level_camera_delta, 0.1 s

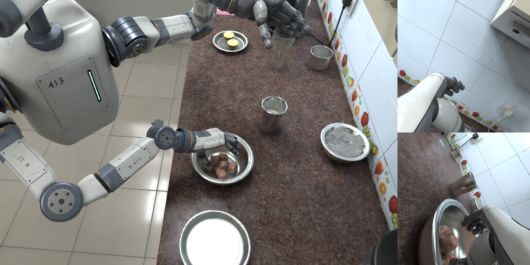R 67 746 495, 44 88 -16, 77 -28 58, 63, tips 15 7 124, 21 86 126, 4 85 125, -12 83 122, -27 83 111. L 198 404 593, 45 40 -80, -88 5 -47, 87, tips 15 3 126, 21 -98 126, 4 -100 125, -12 -100 122, -28 -99 105. Camera 804, 0 79 62, 100 0 0

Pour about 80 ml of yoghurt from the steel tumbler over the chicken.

R501470495500502500502t500499500i500500500m500502500r500505499l500504499 L521539506501507499489t500491501i500504501m500502500r500500500l500499500
